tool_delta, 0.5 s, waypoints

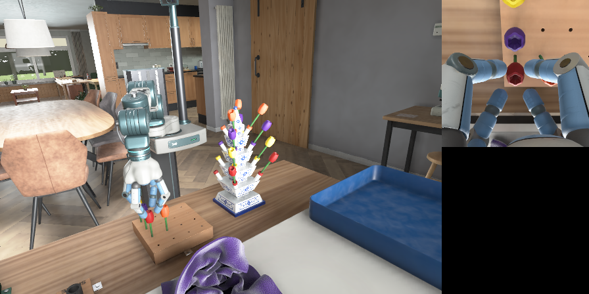R -238 419 702, 0 100 0, 98 0 -18, 37, tips 0 -28 158, 28 0 158, 0 28 157, -29 0 158. Base. Camera 1306, -2 32 95, 100 5 0

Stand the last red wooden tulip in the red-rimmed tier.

R499500529500499500471t500508500i487500500m500493500r511500500 B500500500
